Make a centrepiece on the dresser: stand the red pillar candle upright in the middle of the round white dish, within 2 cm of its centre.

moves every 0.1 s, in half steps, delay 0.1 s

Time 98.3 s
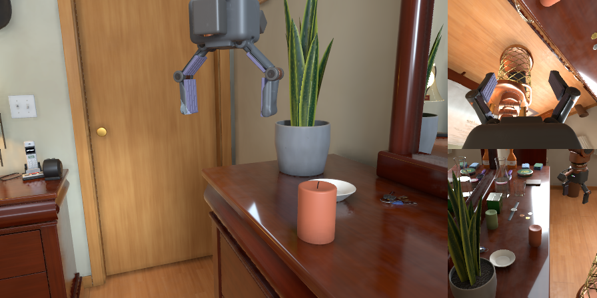C512 R500508347500600500589500455096e465438301

hold
R510504503504500499500
R525510507511500495500
R549520514517500492500
R570528521524500489500
R583538527528500485500
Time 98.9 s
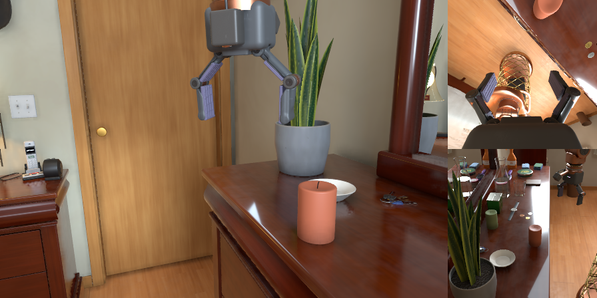C512 R510512350505599512590501455096e470440298

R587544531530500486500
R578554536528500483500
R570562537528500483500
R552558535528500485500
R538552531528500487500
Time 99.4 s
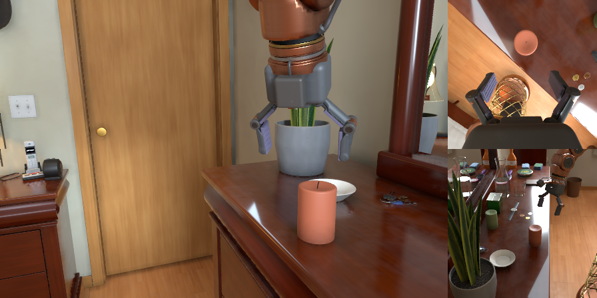C512 R530526359517592535590501456096e482449294

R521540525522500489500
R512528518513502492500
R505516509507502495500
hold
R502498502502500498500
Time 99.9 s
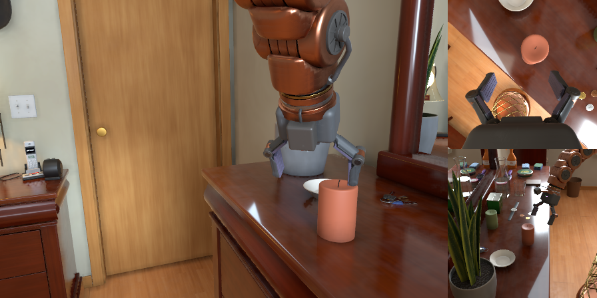C512 R533533363522587544589500455096e484454293

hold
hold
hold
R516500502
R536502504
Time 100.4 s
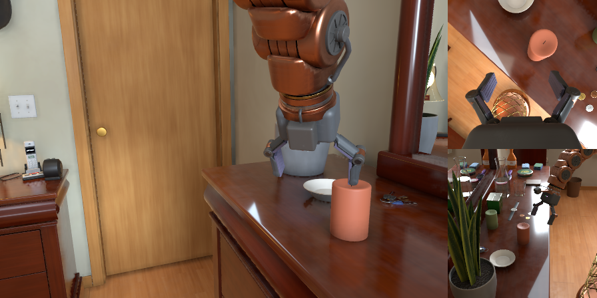C512 R534533363522587545589500455096e485454293

R553502511
R559504513
R552524519
R541540525
R527550530
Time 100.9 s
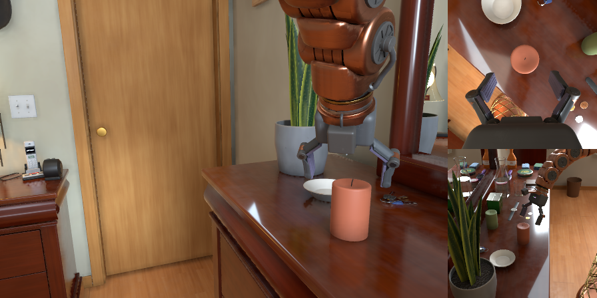C512 R548539369522587544590500455096e496461299

R519554529500500498480
R511548524
R507538521
R506528515
R505520511
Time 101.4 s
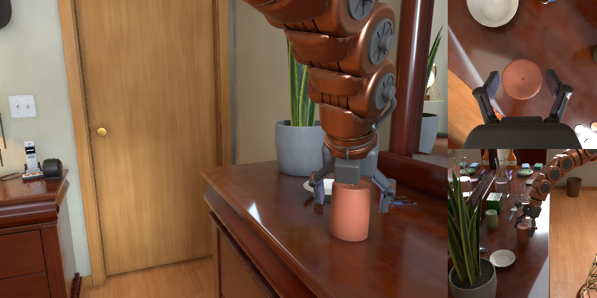C512 R551549374522587544590500456076e500468306

R501510504
hold
R500498498502500500460
R500498500502500500460
R500500500500500500460
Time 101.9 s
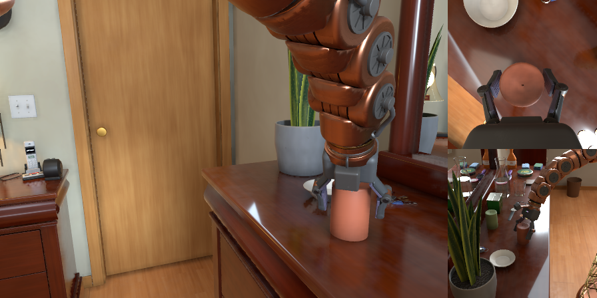C512 R551550374522586545590500455072e501469306

R500500500498500500460
R500500500500500500460
R500500500500500500490
R500500500500500500490
R500500500500500500490
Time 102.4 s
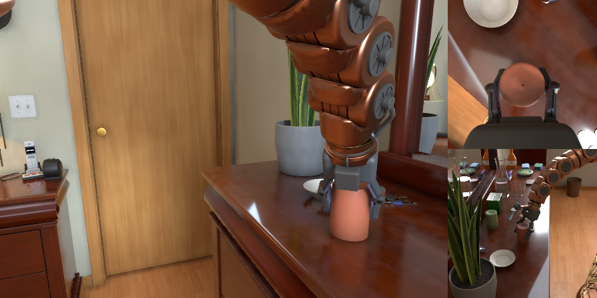C512 R551550374522586545590500455059e501469306

hold
hold
hold
hold
R500486500
R500468504
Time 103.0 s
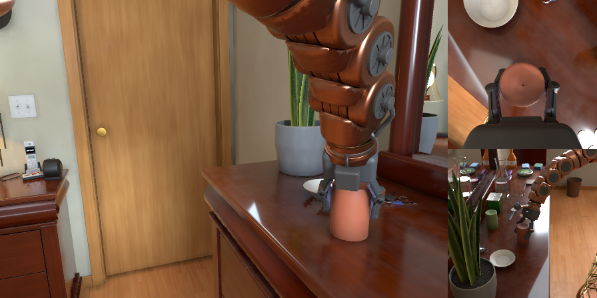C512 R551550374522587545590500456059e501469306

R502450518
R505444537
R506456561
R510470582
R509490592
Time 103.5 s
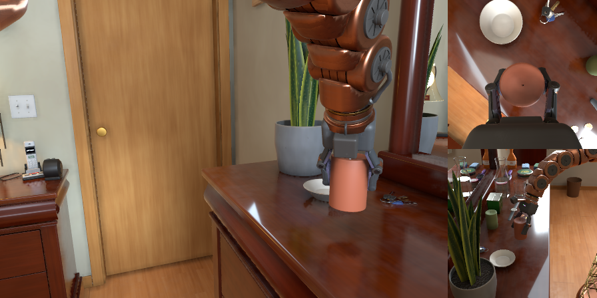C512 R553538384522587545590500456059e499467317

R509498592
R509500590
R513500588502502498500
R510504578e505548573
R506506567e508544562
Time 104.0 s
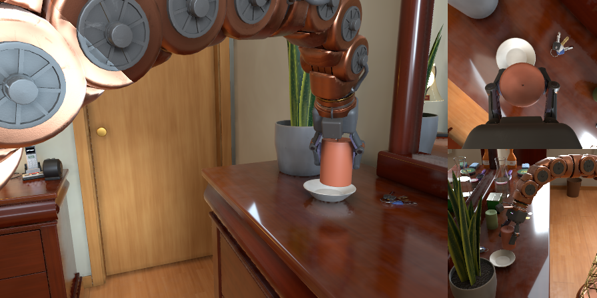C512 R556538408522587544589500455059e499480341

R504508545502500500500
R503512527
R501506508
hold
hold
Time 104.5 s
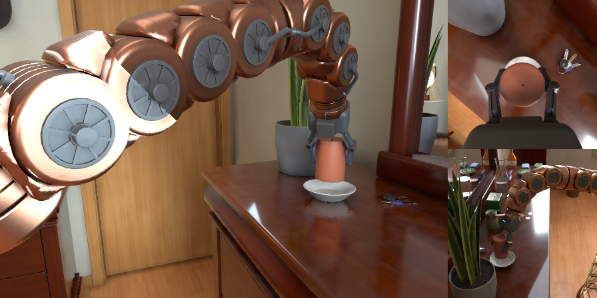C512 R556540417522587545589500455059e501486347

hold
R500510498
R499520496
R499526496
R500522498
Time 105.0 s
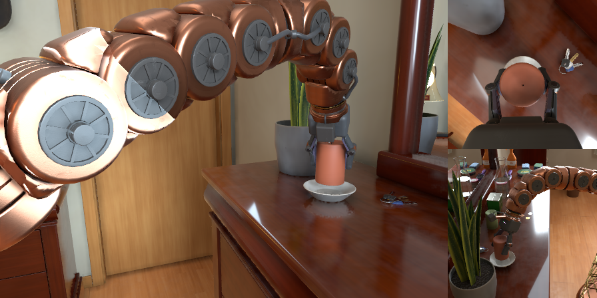C512 R556544417522587545589501455059e501486346

R502518498500500498500
R500516498
R498514498
R500510500
hold
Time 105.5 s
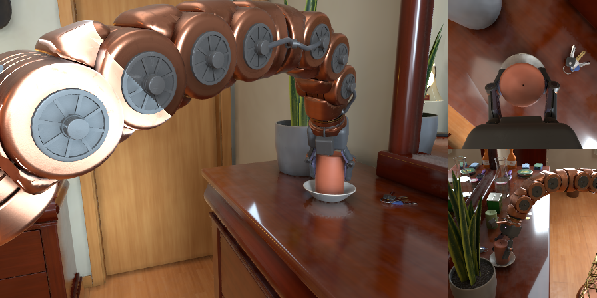C512 R556548416523587545589500455059e501487346

hold
R500502500498500500537
hold
R500502500500500500500
hold
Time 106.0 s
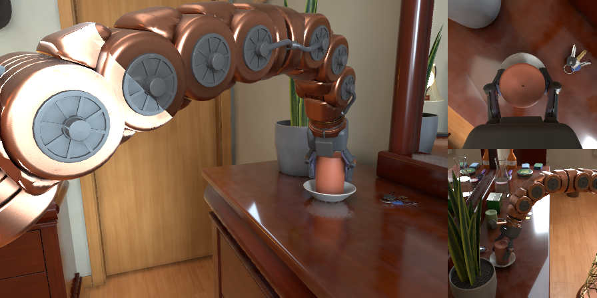C512 R556549417523587544589500455070e501487346

hold
hold
hold
hold
R499490496
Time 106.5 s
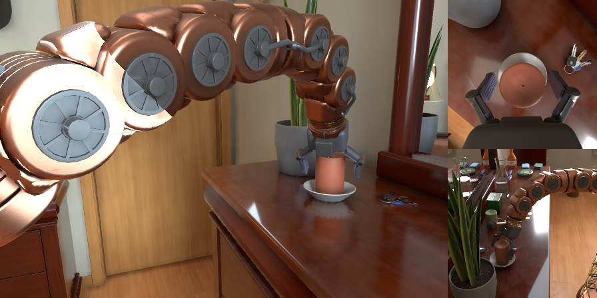C512 R556549416522587544589500455096e501487346

R494472485
R487448474
R482428464
R481422459
R483426462
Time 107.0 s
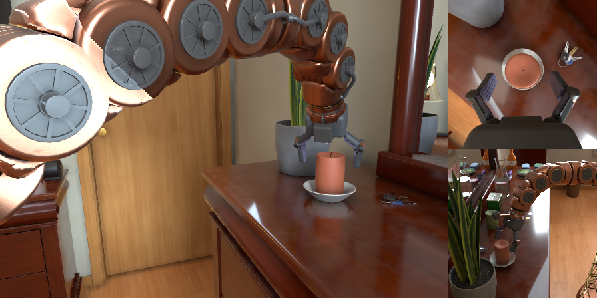C512 R553537410523586545589499455096e497475338

R486444470
R489460478
R494476487
hold
hold
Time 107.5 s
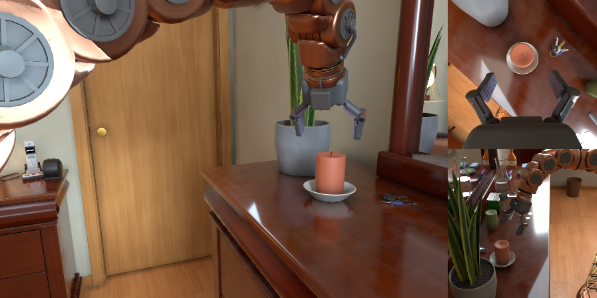C512 R550525404523587545589500455096e495468333

hold
hold
hold
hold
hold
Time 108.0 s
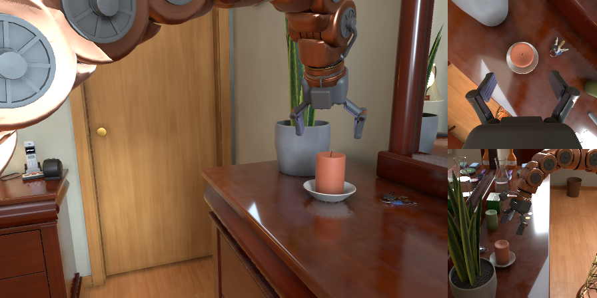C512 R550525404522587544589500455096e495468333

hold
hold
hold
hold
hold
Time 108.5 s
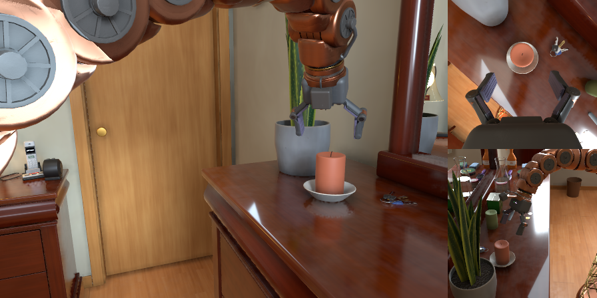C512 R550525404522587544589500455096e495468333

done
